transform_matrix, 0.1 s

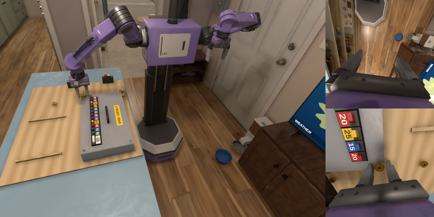R 209 -570 909, 0 0 -100, 13 -99 0, 37. L 301 197 1135, 0 0 -100, 0 100 0, 94. Base. Camera 1115 -430 1562, -70 28 -66, 30 95 9
right matrix: 0.992 0.130 -0.001 0.209 0.130 -0.992 -0.002 -0.570 -0.001 0.002 -1.000 0.909; gripper: 0.037
left matrix: -1.000 -0.002 0.001 0.301 -0.002 1.000 -0.001 0.197 -0.001 -0.001 -1.000 1.135; gripper: 0.094
base: 0.000 0.000 0.000

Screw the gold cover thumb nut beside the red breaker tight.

right matrix: 0.720 0.694 0.001 0.209 0.694 -0.720 -0.003 -0.570 -0.001 0.002 -1.000 0.908
left matrix: -1.000 -0.002 0.001 0.301 -0.002 1.000 -0.002 0.197 -0.001 -0.002 -1.000 1.135
